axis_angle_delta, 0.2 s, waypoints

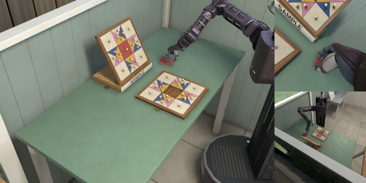R 525 -254 66, -1 0 -100, 90 -44 -1, 22, tips 13 22 105, 20 56 105, 5 57 105, -8 33 56, -18 33 50. Base. Camera 613 1253 1011, 6 -78 -63, -100 -9 1

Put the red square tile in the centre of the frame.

position: 1.8 -4.5 -0.3; rotation: 0.02 -0.08 1.00 6.0; gripper: 2.2; thumb: 0.0 -0.1 0.0; index: 0.0 0.0 0.0; middle: 0.0 0.1 0.0; little: 0.0 0.0 0.0
base: 0.0 0.0 0.0
